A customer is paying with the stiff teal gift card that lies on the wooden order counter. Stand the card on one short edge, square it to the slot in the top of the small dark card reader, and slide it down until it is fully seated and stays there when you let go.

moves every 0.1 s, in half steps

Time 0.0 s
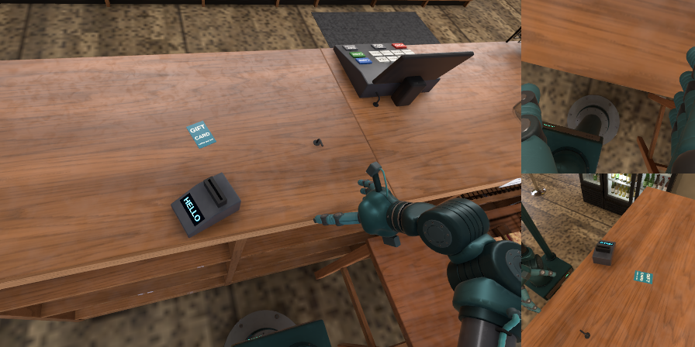C558 R575645320471585545586503550126t500424645i535574647m512574647r488574647l465574647

hold
Ri500503499l500503499
Ri500511495l500511495
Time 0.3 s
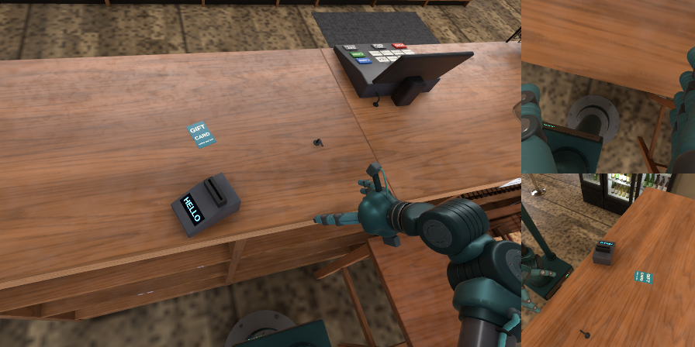C558 R575645320471585545586503550126t500424645i535575646m512574647r488574647l465575646

Ri500517491l500517491
Ri500521487l500521487
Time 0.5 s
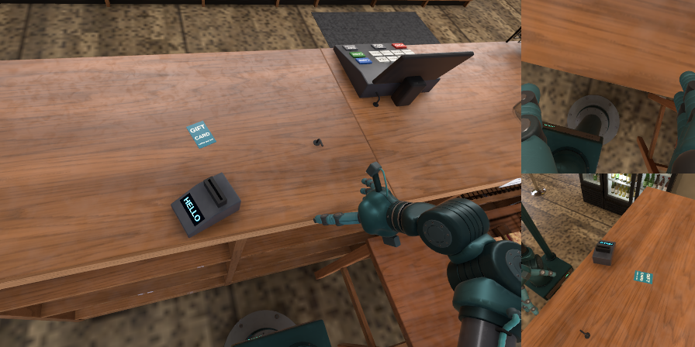C558 R575645320471585545586503550126t500424645i535586641m512574647r488574647l465586641

Ri500517489l500517489
Ri500511492l500511492
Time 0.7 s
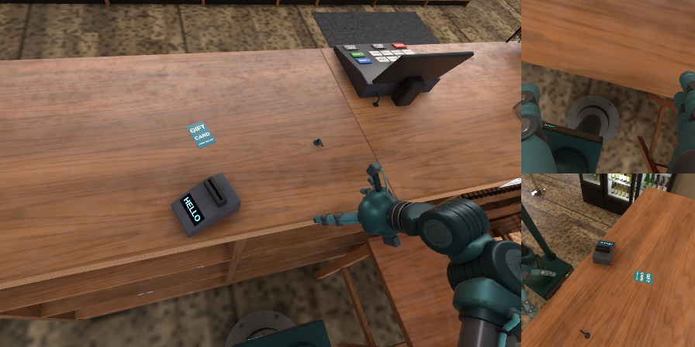C558 R574645320471585545586503550126t500424644i535595635m512574647r488574647l465595635

Ri500507494l500507494
hold
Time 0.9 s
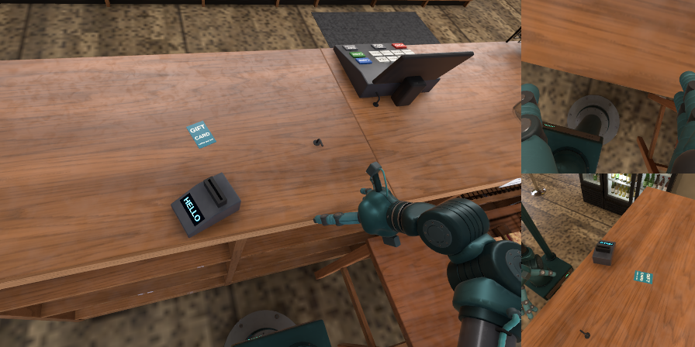C558 R574645320471585545586503550126t500424644i535600631m512574647r488574647l465600631

hold
R491498507500496500500t500504500m500496500r500496500
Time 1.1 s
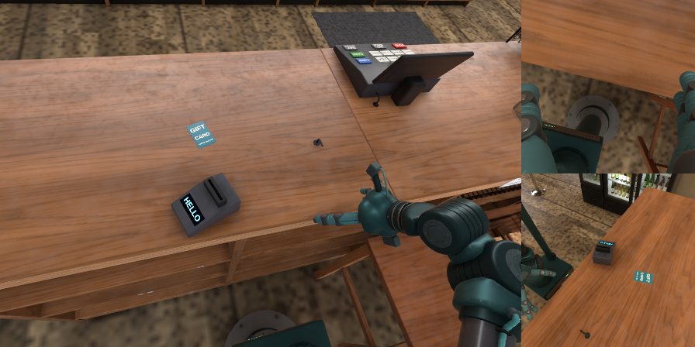C558 R574645320471585545586503550126t500424644i535602629m512574647r488574647l465602629

R477496517502490501500t500507500m500493500r500493500
R462494529504484499500t500510500m500490500r500490500
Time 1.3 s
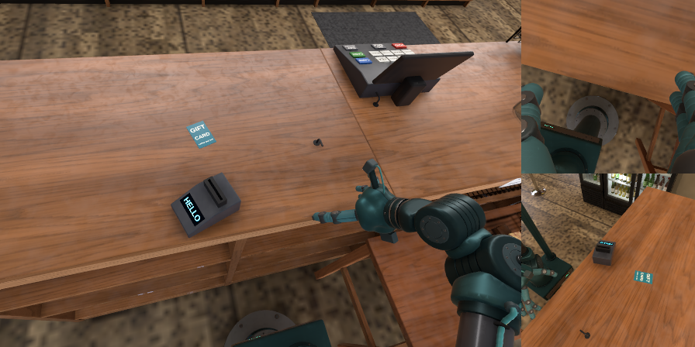C558 R572645322469584544584503554121t500429645i535602629m512568647r488568647l465602629

R452492538504478499500t500510500m500490500r500490500
R443492546504476499500t500510499m500490499r500490499
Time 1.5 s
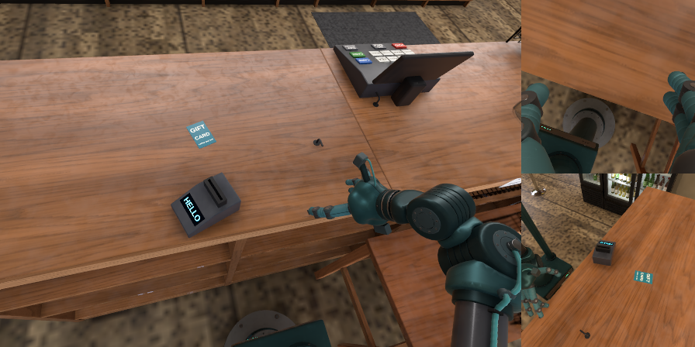C558 R567644326466584543580501560109t500434645i535602629m512561647r488561647l465602629

R440494551506474500500t500508499m500490499r500490499
R433494551508474501500t500507500m500489500r500489500
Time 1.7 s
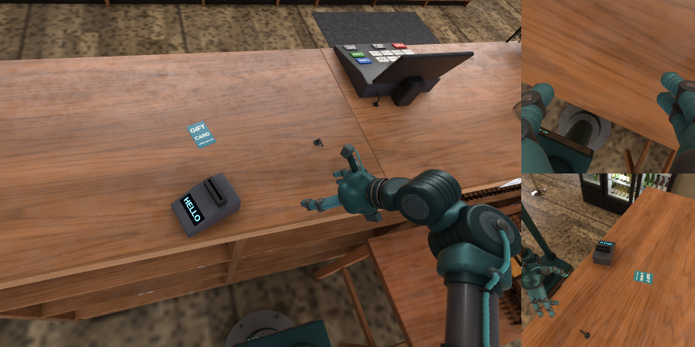C558 R562644330464583542576501565100t500438645i535602629m512556646r488556646l465602629

R433494552508474501500t500506499m500489500r500489500
R432496554506474500500t500507499m500489500r500489500
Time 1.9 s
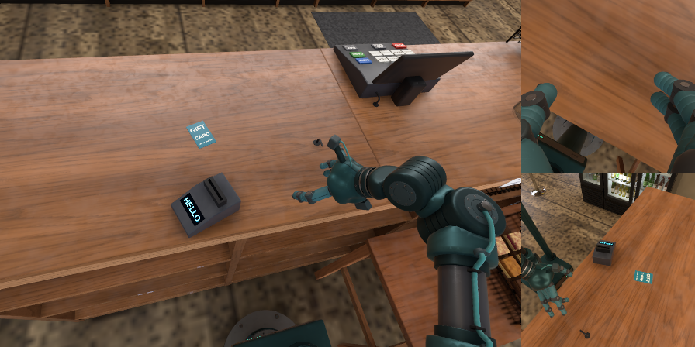C558 R554643336459582540568498573088t500442645i535602629m512548647r488548647l465602629

R432496554506476500500t500508499m500489500r500489500
R433498552508476503500t500509500m500489500r500489500
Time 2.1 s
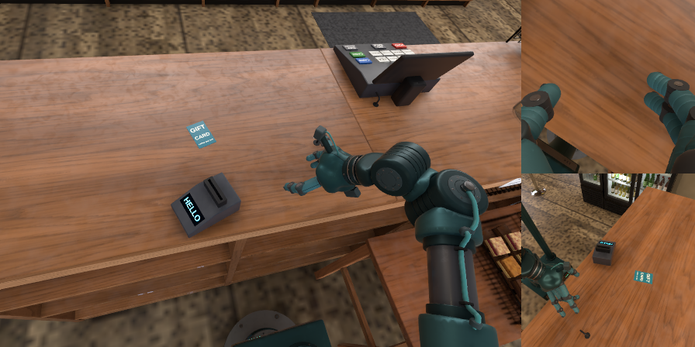C558 R547643341456582538562497578078t500446644i535602629m512542646r488542646l465602629

R431498550508476503500t500510500m500488500r500488500
R433498552508478503500t500511500m500488500r500488500
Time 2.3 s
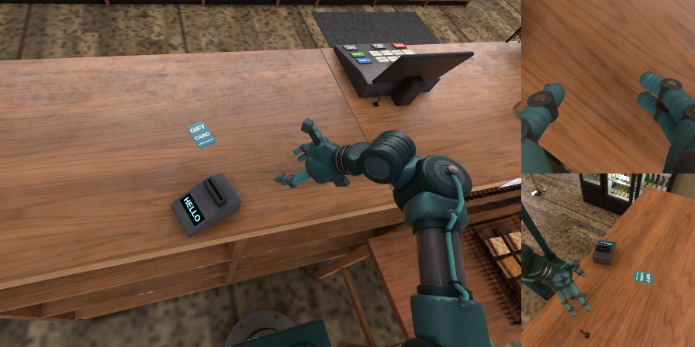C558 R541642346453580536556495583067t500450645i535602629m512535647r488535647l465602629

R431498552508478503500t500511500m500488500r500488500
R431500552508478503500t500510500m500488500r500488500
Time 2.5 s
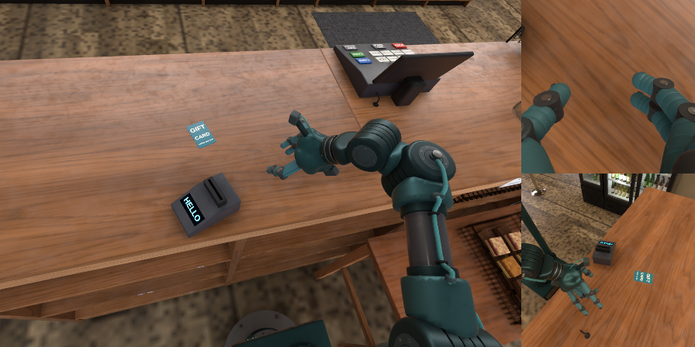C558 R534642351450579534549494587054t500456645i535602629m512528647r488528647l465602629

R429502551508478503500t500510500m500488500r500488500
R429502549508480503500t500511500m500490500r500490500
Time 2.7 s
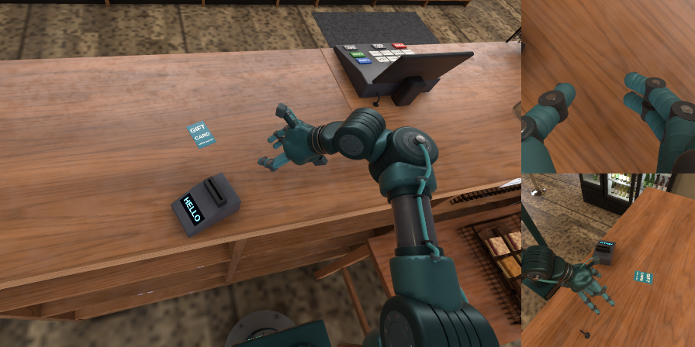C558 R527642356447578533543492590043t500460645i535602629m512521647r488521647l465602629

R428502547508480503500t500512500m500495500r500495500
R426502546508480503500t500512500m500496500r500496500
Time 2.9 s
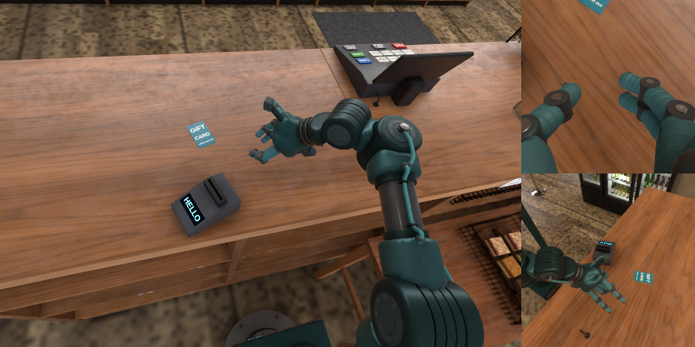C558 R520643360445577531537490592034t500466645i535602629m512518647r488518647l465602629

R425502543508480503500t500512500m500498500r500498500
R426504542508480503500t500513500
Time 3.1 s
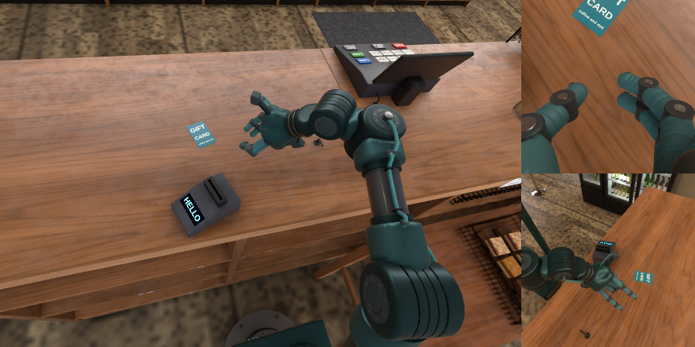C558 R513643364442576529531488594026t500472645i535602629m512516647r488516647l465602629

R424504541508480503500t500504499m500497499r500497499
R423504538507480505500t500511496i500498502m500491497r500491497l500498502
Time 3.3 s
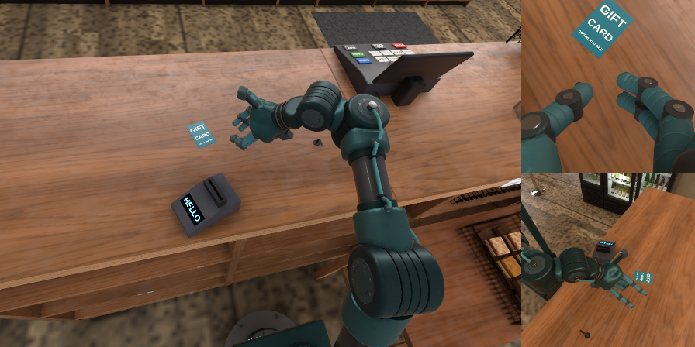C558 R505643368440576526524486596021t500476644i535602629m512515646r488515646l465602629

R422504534507480505500t500502500i500501500m500501500r500501500l500501500
R424508530507482505500t500504501m500503501r500503501
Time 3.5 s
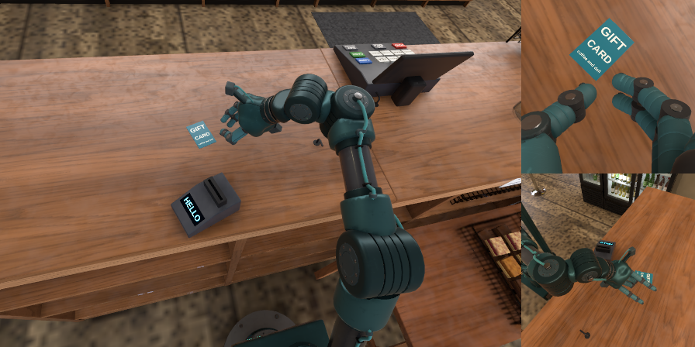C558 R498644371437574524518484597015t500479643i535603629m512513645r488513645l465603629

R428508523507482505500t500502501
R443512516505486504500t500505499i500497502m500496499r500496499l500497502
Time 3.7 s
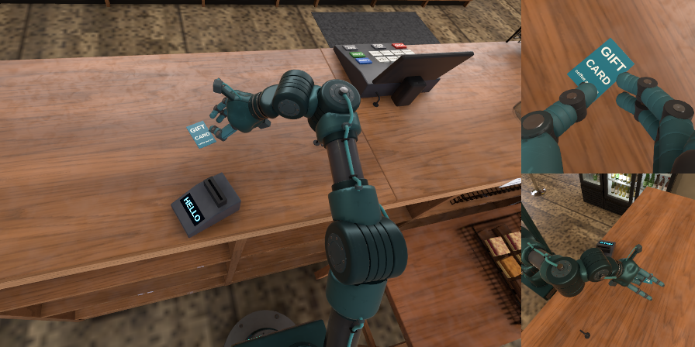C558 R492644373436573522514483597018t500480644i535603629m512516646r488516646l465603629

R460516511503490503500t500513495i500495505m500489496r500489496l500495505
R477512505502494501500t500501500i500500499m500501500r500501500l500500499
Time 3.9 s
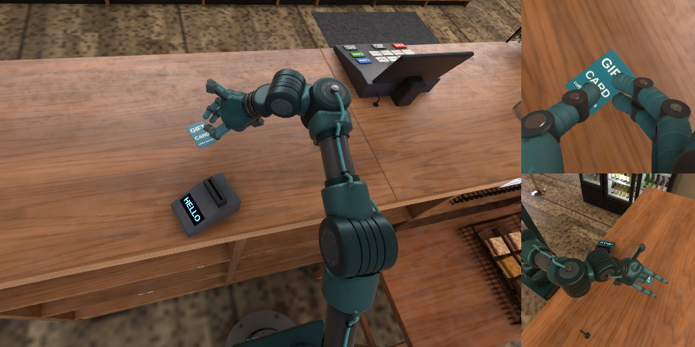C558 R487646374434572521510482598006t500485642i535600631m512509644r488509644l465600631

Ri500502498l500502498
R498500499
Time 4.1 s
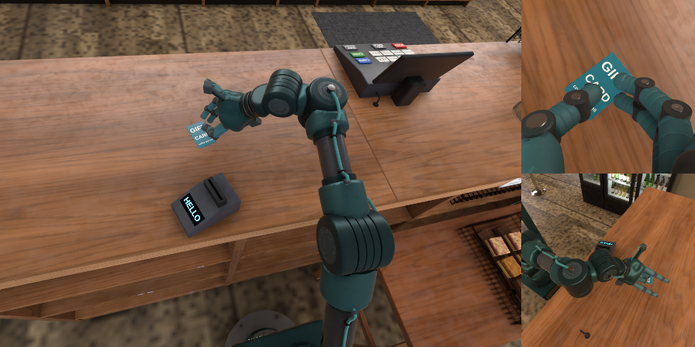C558 R487646374434573520509481598012t500484643i535601630m512514646r488514646l465601630

hold
hold
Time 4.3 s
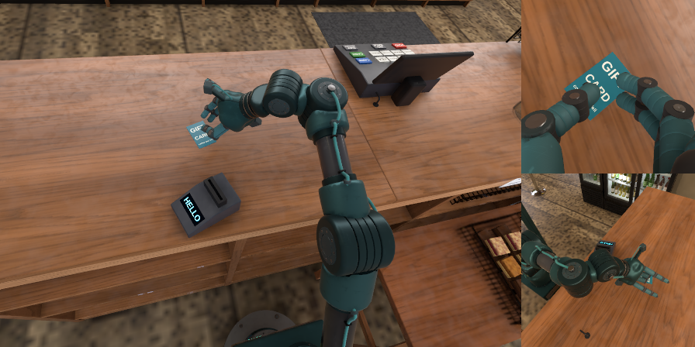C558 R487647374434573520509481598015t500483644i535602629m512516646r488516646l465602629

R492512504500494500500
R485526505500490500500
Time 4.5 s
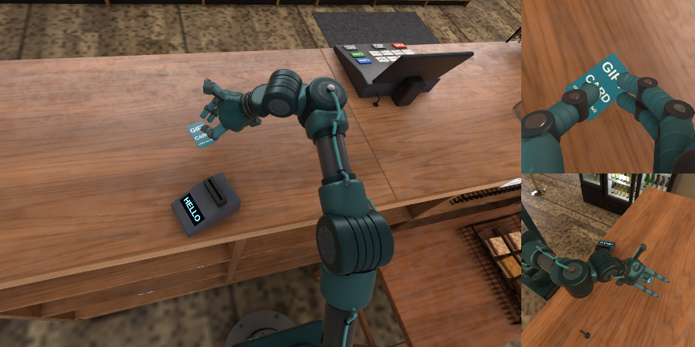C558 R486647374434572520508481598015t500482644i535602629m512516646r488516646l465602629

R480542510499486497500
R481542506499486497500
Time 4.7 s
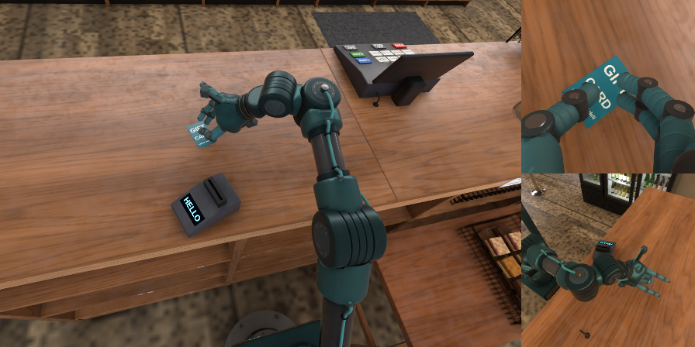C558 R484650374433573517504481598015t500482644i535602629m512516646r488516646l465602629

R485540507499488497500
R493528502
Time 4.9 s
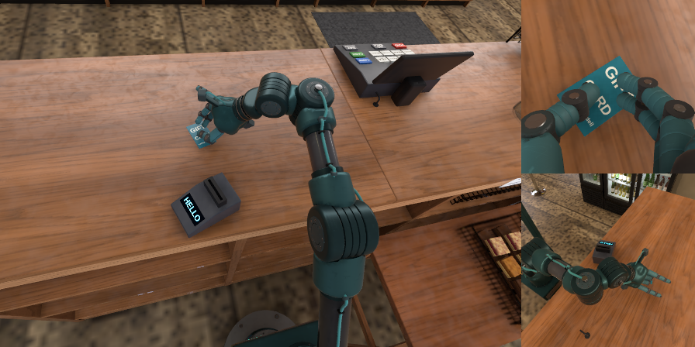C558 R482655375434574513499482598015t500482644i535602629m512516646r488516646l465602629

R497522501
R500522500
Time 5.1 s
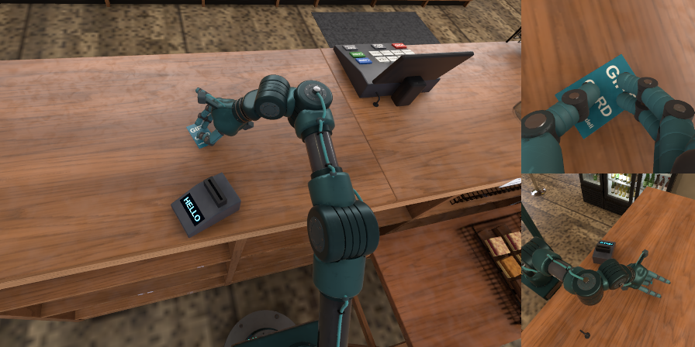C558 R482657375434574513498482598015t500482644i535602629m512516646r488516646l465602629

hold
R498510499
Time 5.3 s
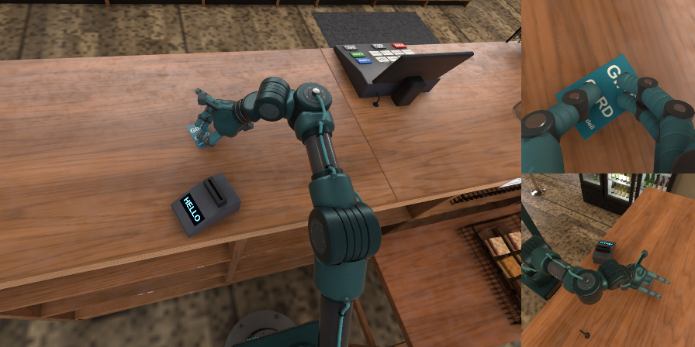C558 R482658375433573513498481598015t500483644i535602629m512516646r488516646l465602629

R484510492500506500500
R466510482499512497500t500498501r500500501
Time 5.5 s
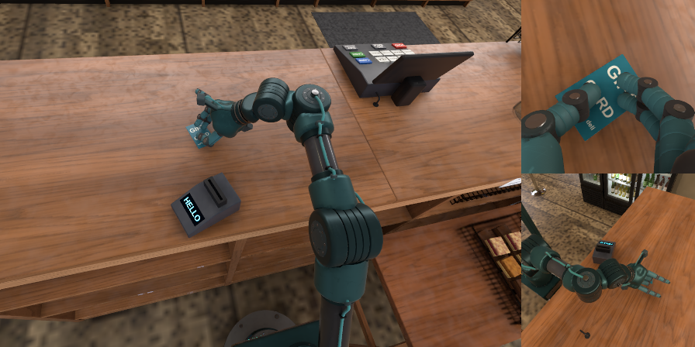C558 R482658375433573514500481598015t500483643i535602629m512516646r488517646l465602629

R442510465499520497500
R428510453497526497500r500499501
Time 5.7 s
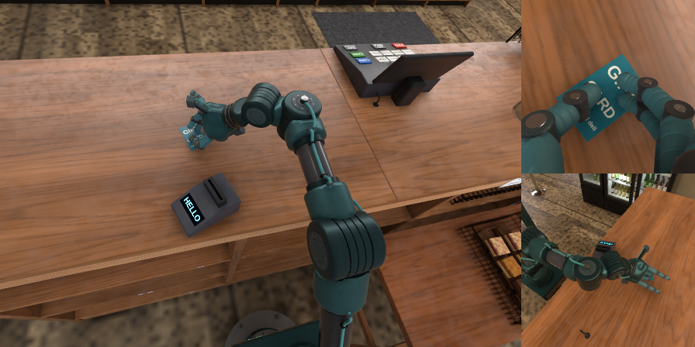C558 R477658372435574518505481598015t500483643i535602629m512516646r488517646l465602629

R414510438497532497500t500497502
R406510429498538495500t500497502r500498501
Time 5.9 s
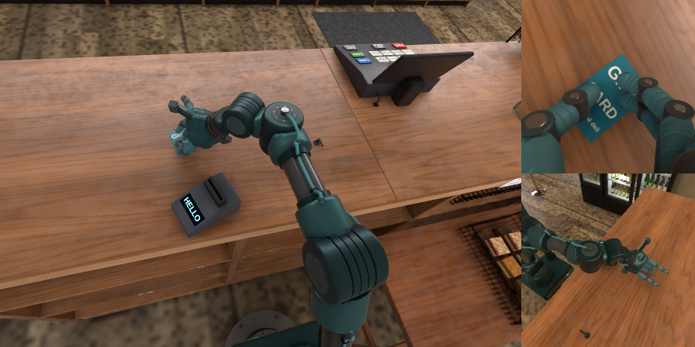C558 R470658367437574523515482597016t500483644i535602629m512516646r488518647l465602629

R407510420498540495500r500497500
R409510415498540495500t500496502r500496500
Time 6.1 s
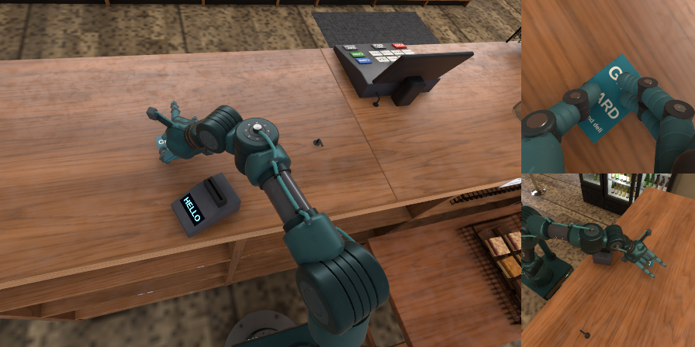C558 R459658358443575533530482594016t500483644i535602629m512516646r488519647l465602629

R416510409497540497500r500495499
R421510404497540497500r500494499
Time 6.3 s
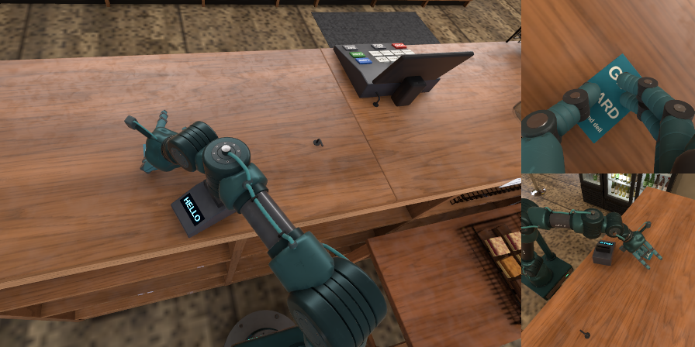C558 R453657352447576538538482591016t500483644i535602629m512516646r488519648l465602629

R429512396497540497500t500495501r500493499
R436512393497540497500
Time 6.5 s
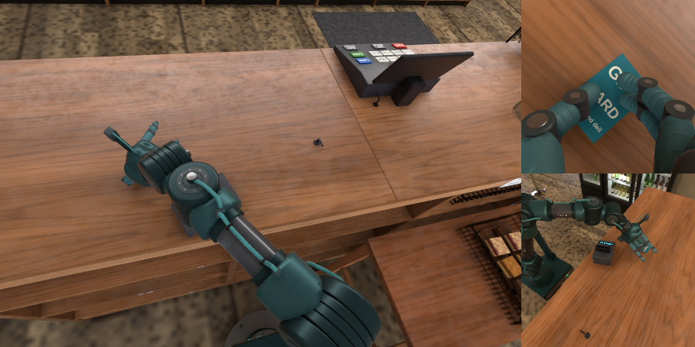C558 R447657343453577544550483585016t500483645i535602629m512516646r488518647l465602629

R445512385495540496500
R454512384495540496500r500493498
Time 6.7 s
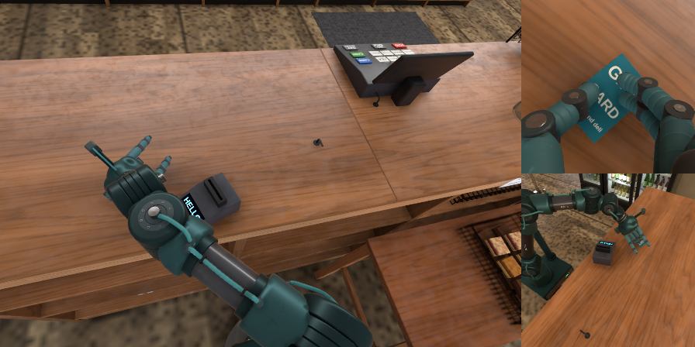C558 R442657333459577549560483578017t500482645i535602629m512516646r488518648l465602629

R466512380495540496500t500496501
R476512381495540496500r500493498
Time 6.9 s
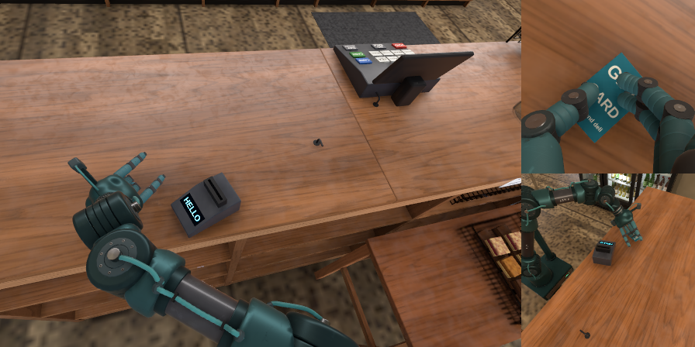C558 R438657319468578553572483568016t500482644i535602629m512516646r488516647l465602629

R488512377495540496500
R496512380495540496500
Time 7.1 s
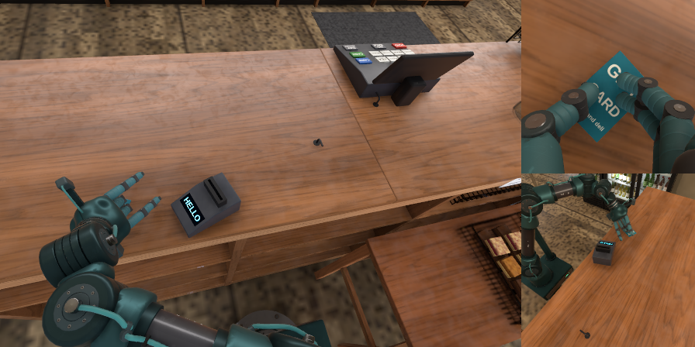C558 R438657308475579556580484558016t500482644i535602629m512516646r488515646l465602629

R505512389494538498500
R509512401494534498500
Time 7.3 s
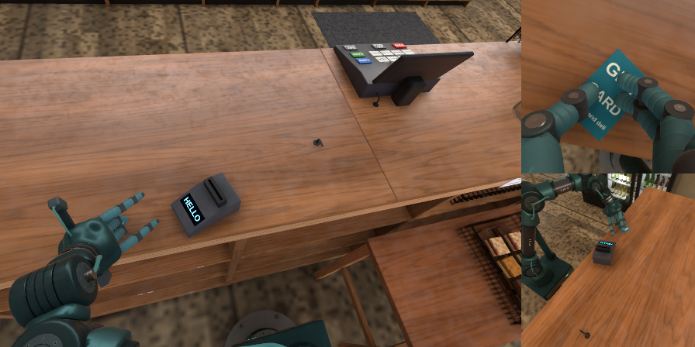C558 R439657298482580558586485548015t500481644i535602629m512516646r488513646l465602629

R512512426497526497500
R509512446497518497500r500499500
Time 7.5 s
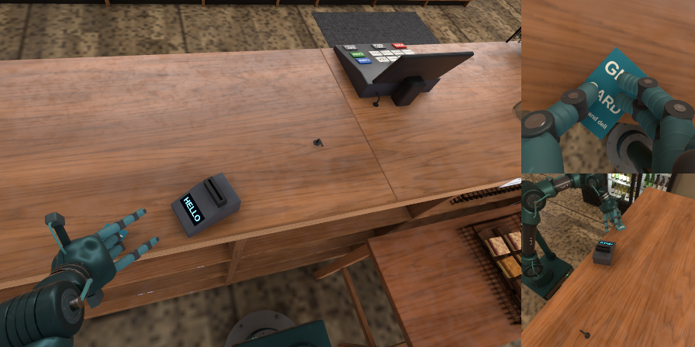C558 R440657291487580559590485541015t500481644i535602629m512516646r488513646l465602629

R506512470497510497500
R503512486r500501500
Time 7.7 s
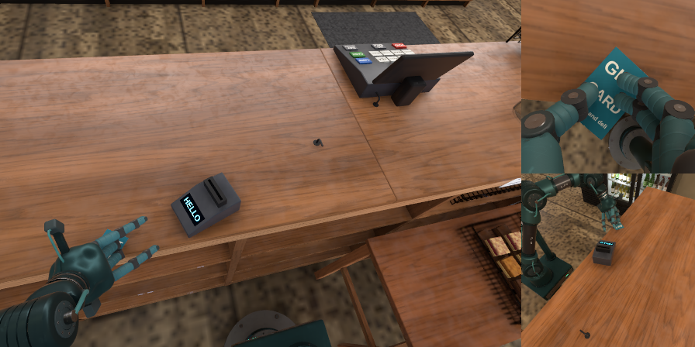C558 R441657289488580558591485539015t500481644i535602629m512516646r488513646l465602629

hold
Rr500502501
Rr500502501
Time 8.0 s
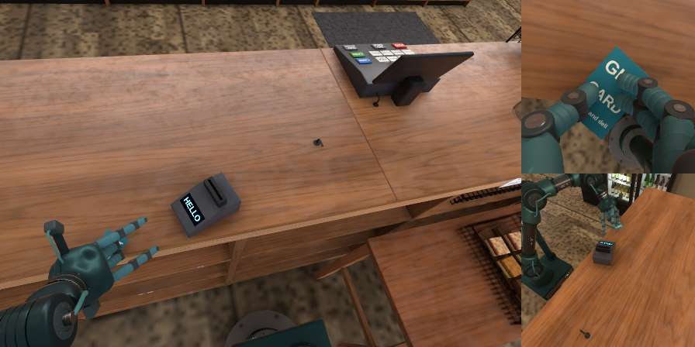C558 R441658288489581558591485539015t500482644i535602629m512516646r488513645l465602629

R501510496t500494501m500502500r500505501
R503512491500498500500r500506501
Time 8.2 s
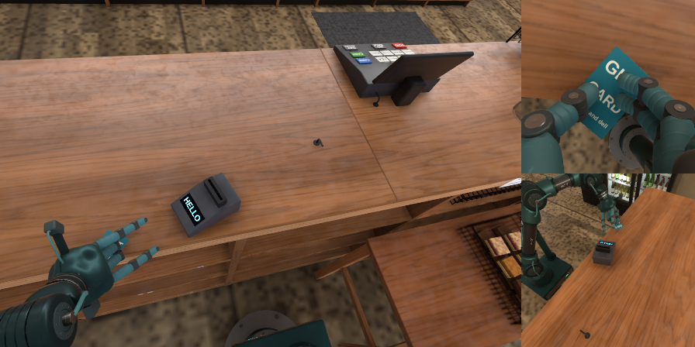C558 R441658288489581558591485539016t500481644i535602629m512517646r488514645l465602629

R504512489r500507501
Rr500506502
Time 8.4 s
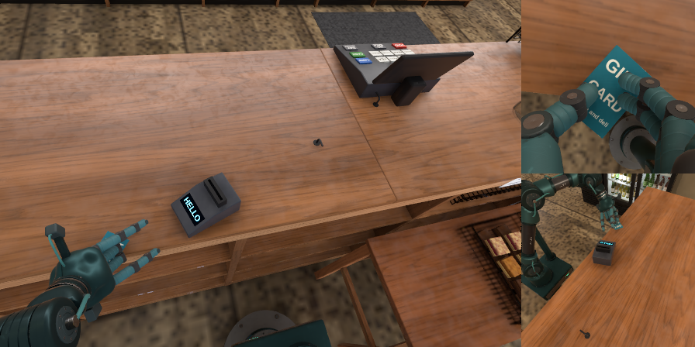C558 R441658287487580558591486539018t500481644i535602629m512518646r488517646l465602629

R499504497t500494502
R500494500
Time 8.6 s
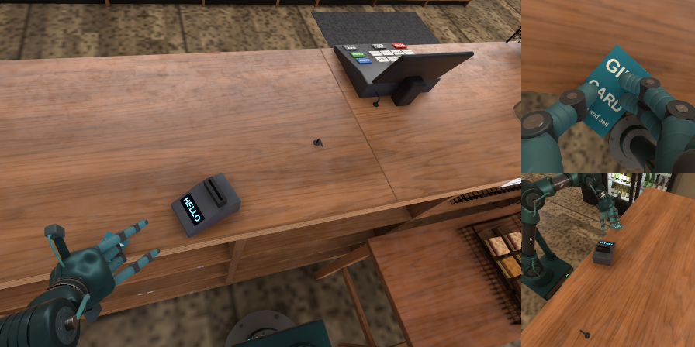C558 R441658287488580558591485539019t500481644i535602629m512518646r488517646l465602629

R500488500499492497500t500494502r500504502
R504486501497478497500r500501500
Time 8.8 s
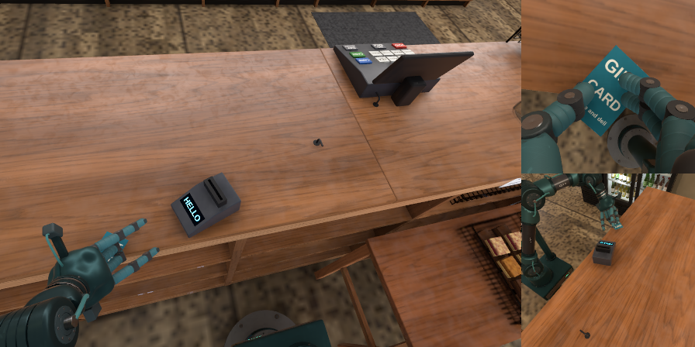C558 R441656287487581557589485542025t500477645i535602629m512518646r488521648l465602629

R508490503494466494500t500501499r500498499
R509492503493458491500t500503499
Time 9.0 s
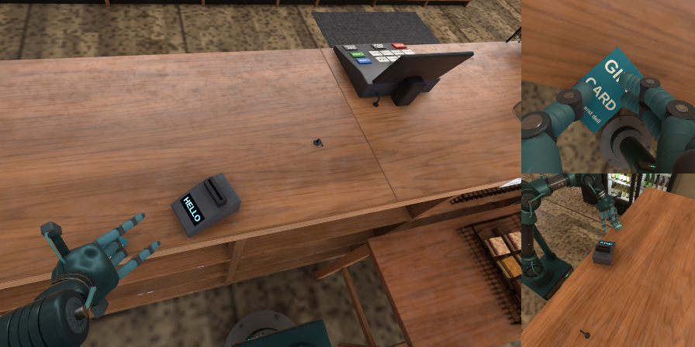C558 R442656287482582554583483553024t500477645i535602629m512518646r488520647l465602629

R511492500495452490500t500504499
R515490499500448489500r500499500
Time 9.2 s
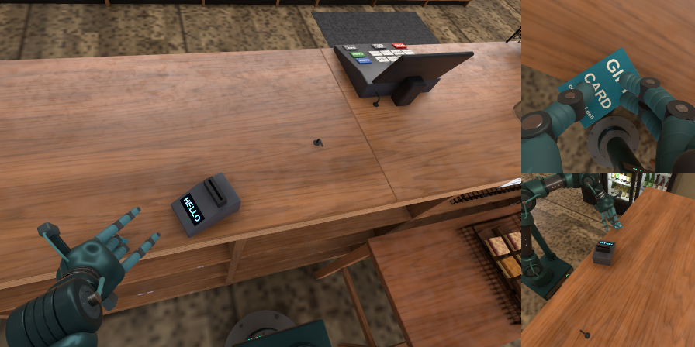C558 R443655287477584549573481566022t500478645i535602629m512518646r488519647l465602629

R516492497505446491500r500499500
R518496498509444493500
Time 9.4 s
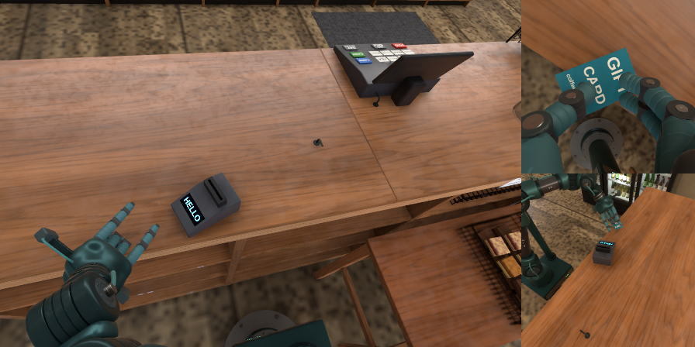C558 R444654287472584547562478575021t500479645i535602629m512518646r488518647l465602629

R519496494515446495500
R520498492519448494500
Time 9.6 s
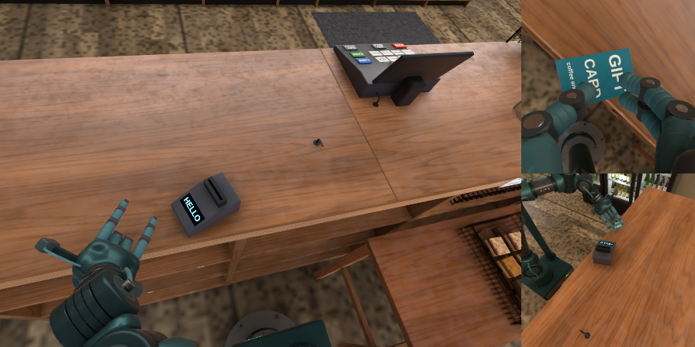C558 R446654286464582545544472586020t500479645i535602629m512518646r488518646l465602629

R519500488525450496500
R521504488530454500500
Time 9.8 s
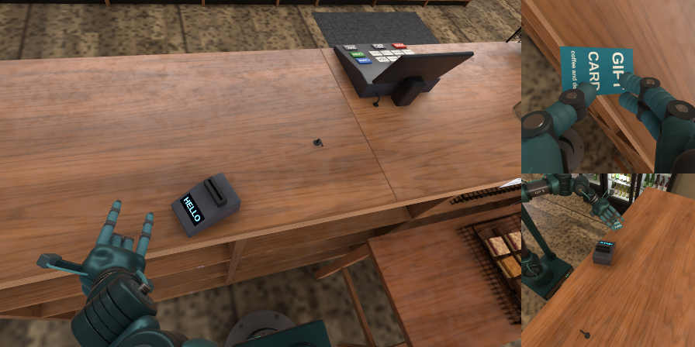C558 R448654285458578546529464589020t500479645i535602629m512518646r488518646l465602629

R520506486533456503500
R519510483535458502500
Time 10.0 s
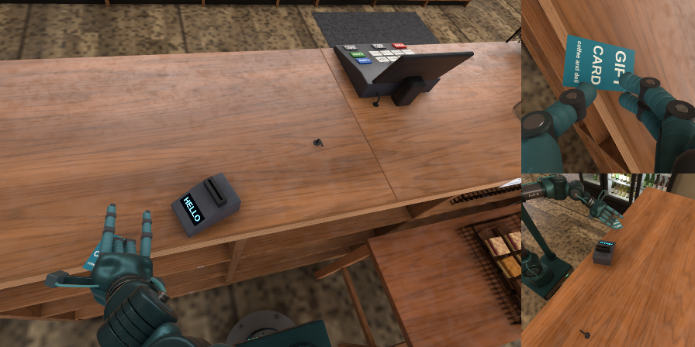C558 R449655284450572548516454587020t500479645i535602629m512518646r488518646l465602629

R517512481537460503500
R516512480541462504500
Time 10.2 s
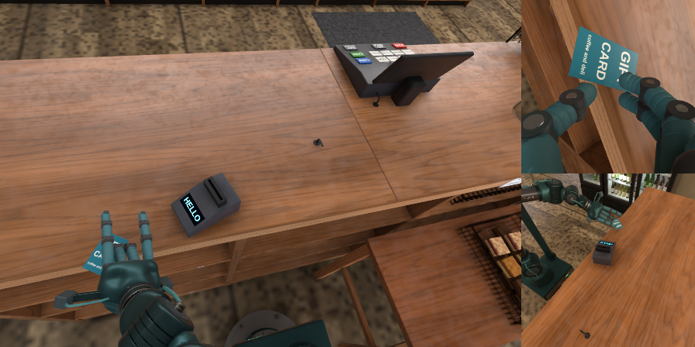C558 R451656282443566549505443582020t500479645i535602629m512518646r488518646l465602629

R513514481543464505500
R510516482543468505500
